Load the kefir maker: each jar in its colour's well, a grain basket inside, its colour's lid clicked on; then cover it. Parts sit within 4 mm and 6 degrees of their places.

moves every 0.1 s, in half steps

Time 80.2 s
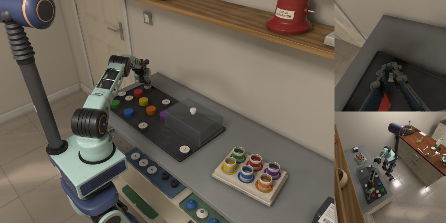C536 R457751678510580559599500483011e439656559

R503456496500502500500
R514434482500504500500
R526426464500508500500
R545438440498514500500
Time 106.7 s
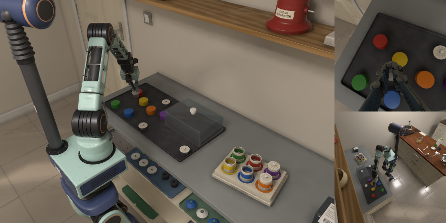C536 R445731631507591541598500482011e430608538

R587472420498524502500
R586472419498522500500
R586472419498522500500
R588474418498522500500
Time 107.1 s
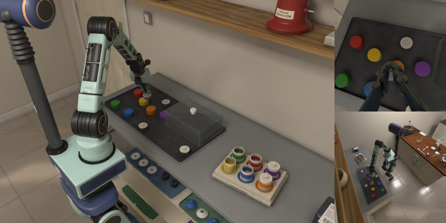C536 R464725613514591539594501466011e435599526

R590476416498522500500
R588480418498524500500
R588484418498524500500
R590486416498522500500
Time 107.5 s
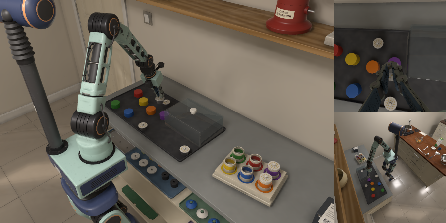C536 R483720594520591535586500450011e440593516

R590490416500522500500
R588494416500522500500
R590498416498524500500
R590500416498524500500
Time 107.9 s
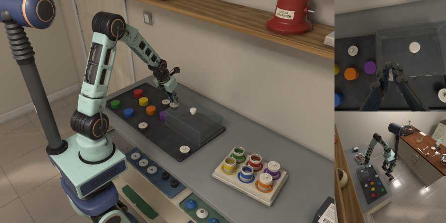C536 R503718575526591531576501436011e446590507

R590502416498522498500
R588502416500522498500
R588502416500524500500
R588502416498524500500
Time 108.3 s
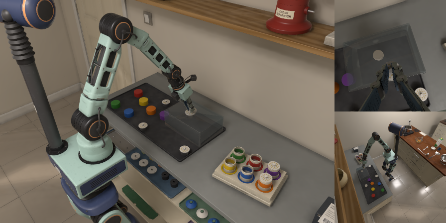C536 R522719556531591527564501423011e453590501

R591502414498524500500
R588500416500522500500
R586502415500522500500
R591502414500524498500
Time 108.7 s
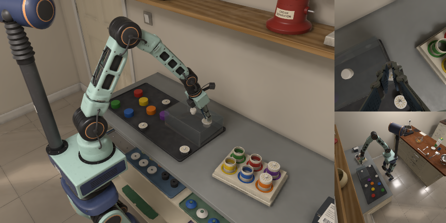C536 R539719539534592521552501414011e462593495

R588504416500522498500
R588504416498522498500
R588506416498524498500
R589508414500524500500
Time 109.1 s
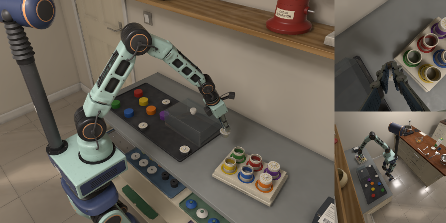C536 R561720518538592514534500406011e471597491

R589508414500522500500
R588508416500522498500
R584510419498522498500
R576510427498520498500
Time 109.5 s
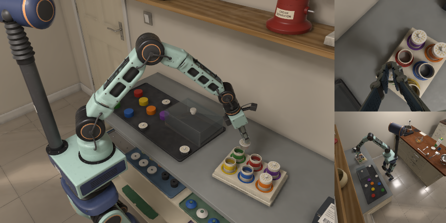C536 R580722499539592507518500402011e482606487

R558506446500516498500
R538504465500510498500
R518502483
R505500495
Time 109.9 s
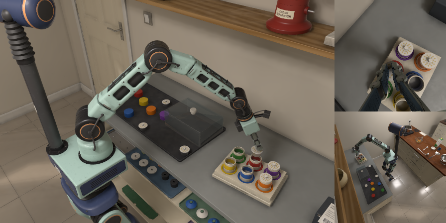C536 R589724491540592504510500400011e488611485

hold
hold
R498516500
R498532500
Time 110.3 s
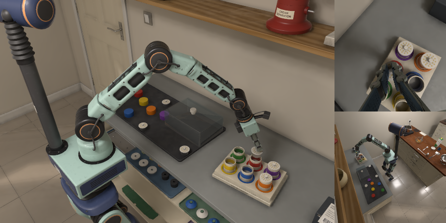C536 R589726490540591504510500400011e488611486

R500540500
R502536500
R500534500
R500530500
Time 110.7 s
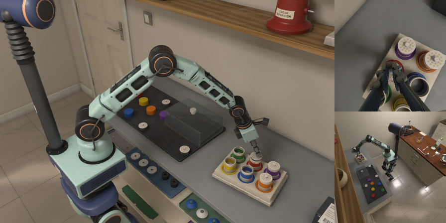C536 R589733490540591504510500400011e491615486

R498518500
hold
hold
hold
R500502500500500500515
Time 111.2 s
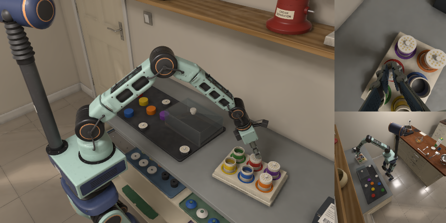C536 R589735490541591504510500400011e492616485

hold
R500500500
hold
hold
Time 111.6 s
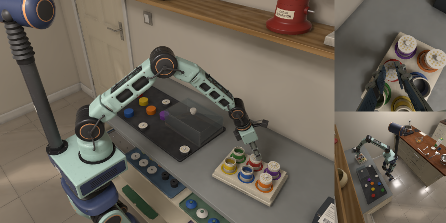C536 R589735490541591504510500400026e492616485

hold
R500478500
R497454504
R486434518500496500500
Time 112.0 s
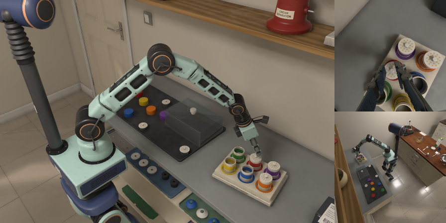C536 R588729491541591504510500401026e490614486

R472428539500490500500
R452448566500484500500
R436478587500480502500
R429496600500476502500
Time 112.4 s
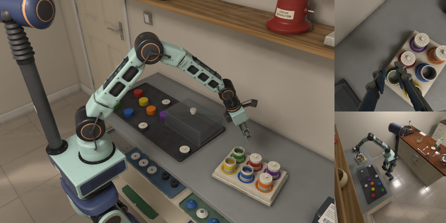C536 R577719507540591510523500403026e480604489

R426500604500474500500
R427500602500476500500
R426502604500476502500
R427502602500476502500
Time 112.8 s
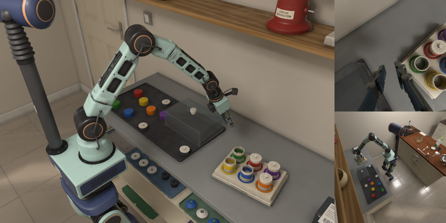C536 R561720530537591516541500409026e472599495

R424502603500476500500
R424500603500474500500
R427500602502474502500
R425500601502476502500
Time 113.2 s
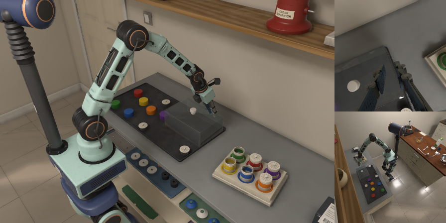C536 R545720552533591523557500418026e466597501

R425498601500476500503
R424500603500474500500
R427502602500476500500
R427506600500476500500
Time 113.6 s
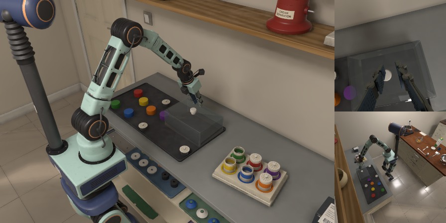C536 R529720575529591529572499430029e460597509

R424510603502474502500
R425514601502476502500
R427518600500476500500
R425522599500476500500
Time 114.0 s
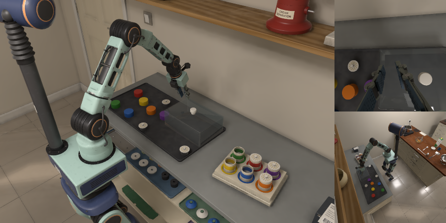C536 R512723598522592533583500445029e457602519

R427526598502476500500
R430532596502476500500
R430538596502476500500
R431542592502478500500
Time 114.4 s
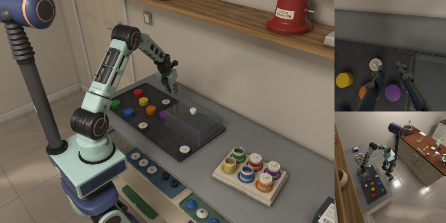C536 R497731619515592537592500461029e456610531

R441540580502482498500
R455530560502486498500
R470520539502490500500
R486510518
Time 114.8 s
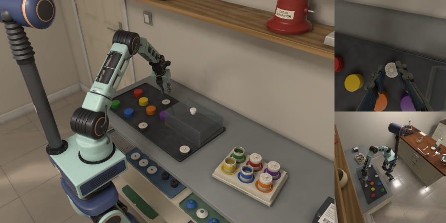C536 R488737631512592538595500470029e454619539

R497502505
hold
R500500500500500500500
hold
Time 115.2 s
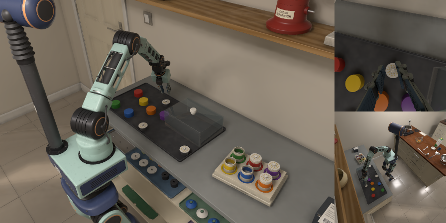C536 R488737632512591539595500470029e454620539

R500502500
R500514498
R500530498
R500546500
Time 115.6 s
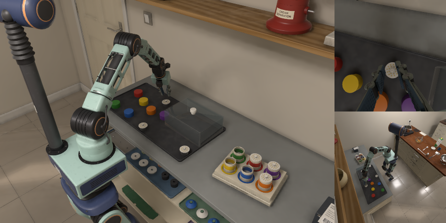C536 R488742631512591539595500470029e454621540

R500552502
R500548500
R500534500
R500516500
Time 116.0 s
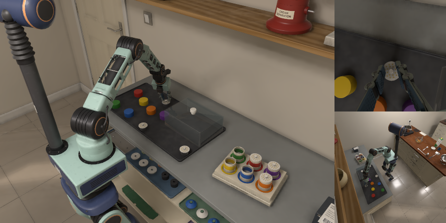C536 R488751631512591539595500470029e456627544

hold
hold
R500500500500500500471
hold
hold
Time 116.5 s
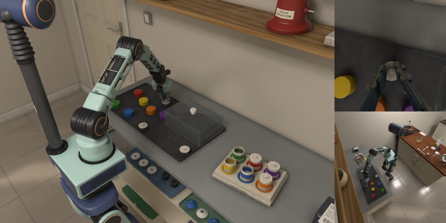C536 R488751631512591539595500470016e456628544

hold
hold
hold
hold
hold
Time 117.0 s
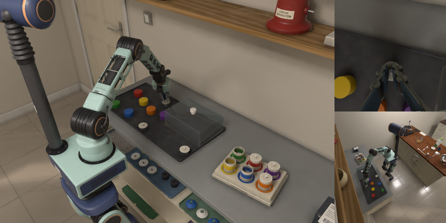C536 R488751631512591539595500470011e456628544

R500478500
R501452496
R507428487500502500500
R515416475500506500500
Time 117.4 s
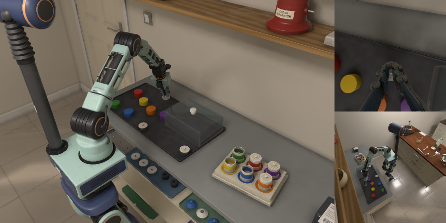C536 R489739630513591539595500469011e455621540

R528414451500512500500
R540420431498516502500
R550430414498520502500e489436443
R555440407498522500500e487442442
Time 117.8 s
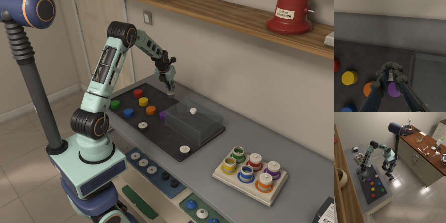C536 R498722613518591537590500456011e452606528

R558452402500524500500e491450441
R561462398498524500500
R562472396498524500500
R564480393498526502500
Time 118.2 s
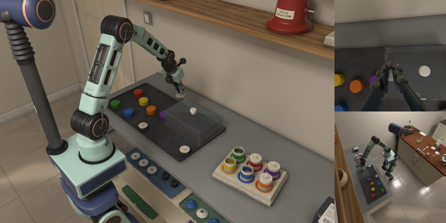C536 R511714591524591533580500441011e451596515

R562488392498526502500
R565494391498526500500
R562498392500526500500
R562500392500526500500
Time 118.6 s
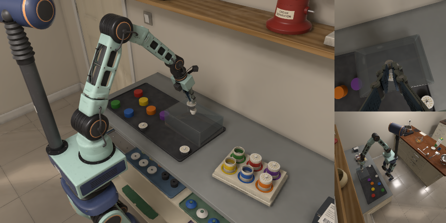C536 R524713566530591528567501426011e452592505

R564504393498528500500
R564508393498528500500
R563510390498526500500
R563512390500526500500
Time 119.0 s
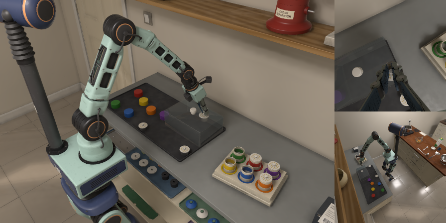C536 R538715542535591521550500414011e456591498

R562512392500526500500
R562512392498526500500
R562512392498526500500
R562512392500526500500
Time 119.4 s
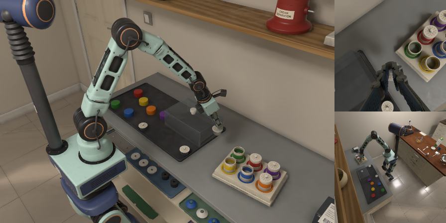C536 R551717518538592513532500405011e462592493

R563514390500526500500
R563512390498526498500
R562514392498526498500
R560514394500526500500
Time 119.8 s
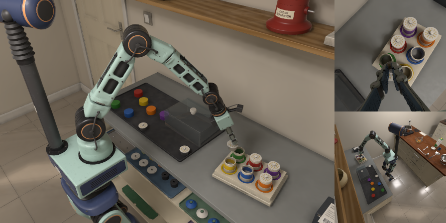C536 R565720494540592505513500401011e471596487

R558516395500526500500
R553516409498522498500
R540512433498516498500
R526506454498512500500
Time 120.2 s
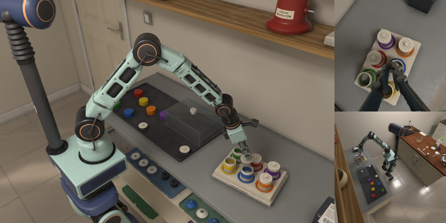C536 R575724476540592499498500400011e480602482

R513502476
R503500495500502498500
hold
hold
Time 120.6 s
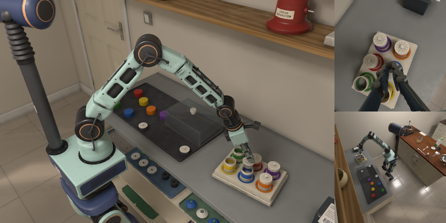C536 R576724474541591498496500400011e480603481

hold
hold
R502516502
R502534502
R502540500
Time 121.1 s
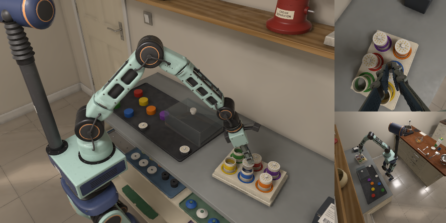C536 R576727474541591498496500400011e482605481

R500538498
R498534500
R498530500
R500518500
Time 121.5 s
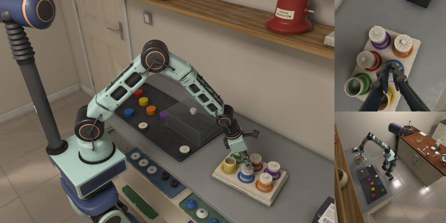C536 R576735474541591498496500400011e486608481

hold
hold
R500502500500500500515
hold
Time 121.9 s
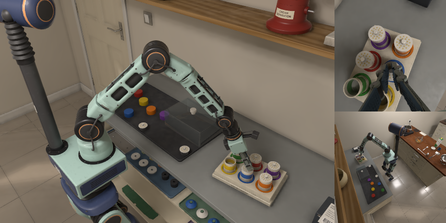C536 R576736474541591499496500400011e487609480

hold
hold
hold
hold
R498478500
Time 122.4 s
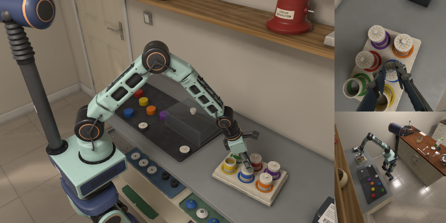C536 R576736474541591499496500400026e487609480

R495454503500498500500
R482436517500494502500
R463434531499488504500
R438458553499480504500
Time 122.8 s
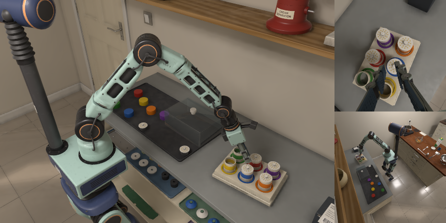C536 R572724478540592500501500400026e478601481

R419488569501472506500
R409508578501468506500
R407514577499468506500
R405514579498468508500
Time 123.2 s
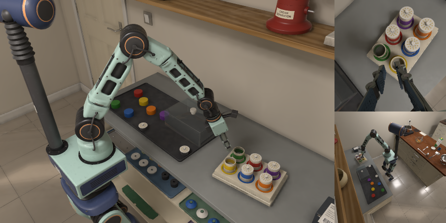C536 R553723494536593509524500403026e468594481

R405514579498468508500
R407514577496468507500
R407514579496468507500
R404516581498468508500
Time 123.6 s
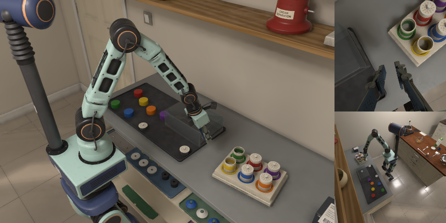C536 R532726512528595514547499412026e461590485

R407514577498468508500
R407514577497468505500
R405514579497466505503
R403514578495468505500
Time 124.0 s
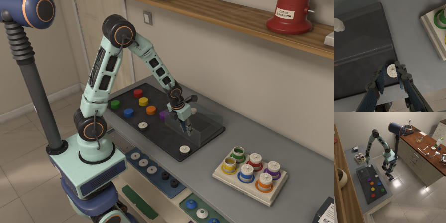C536 R511729529520596518567500426026e456589491

R405514577495468505500
R405514579497468505500
R405514579496468507500
R405514579495468505500
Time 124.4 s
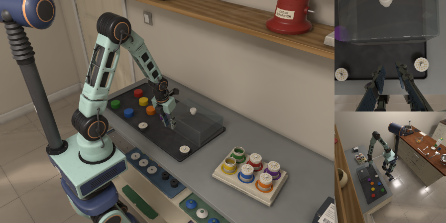C536 R493732544514597518581500442029e451589500

R404514581495468503500
R405514577495468503500
R407514575495468503500
R410514574495468503500
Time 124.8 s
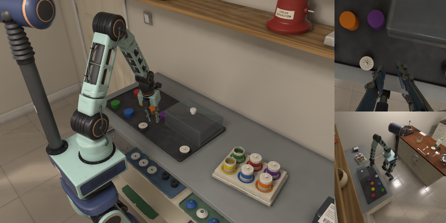C536 R470736564507599516594499466029e444592511

R417512567495472503500
R439508551497480504500
R461504533500486502500
R480502516500492500500
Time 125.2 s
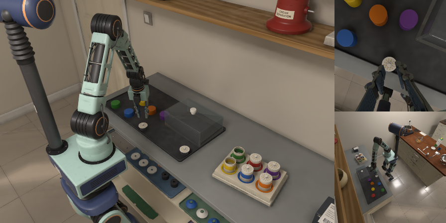C536 R456738575503599514598500482029e440595519

hold
hold
hold
hold
